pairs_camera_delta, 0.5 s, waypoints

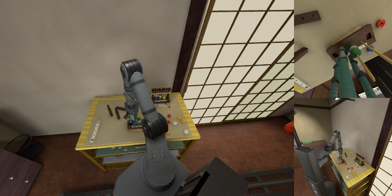R -112 193 919, 0 71 70, 96 -21 21, 40. Base. Camera 867, 0 -71 -70

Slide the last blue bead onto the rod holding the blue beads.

position x=+12 y=-80 z=-88 rotation rx=+0.4 ry=+1.1 rz=+1.4 | base forward=+0 left=+0 turn_left=+0.0
